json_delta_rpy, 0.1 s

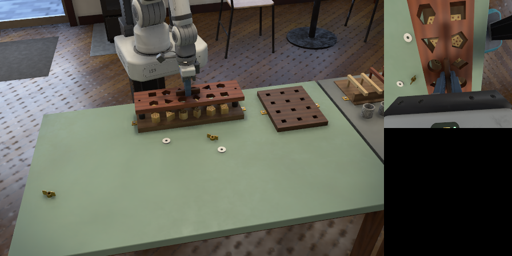R 374 31 895, 0 0 -100, -98 21 0, 12. Base. Camera 1475 -358 1642, -74 27 -62, 37 93 -4

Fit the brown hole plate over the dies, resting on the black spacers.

{"arm": {"position": {"x": -0.4, "y": 0.4, "z": -2.8}, "grip": 0.00}}
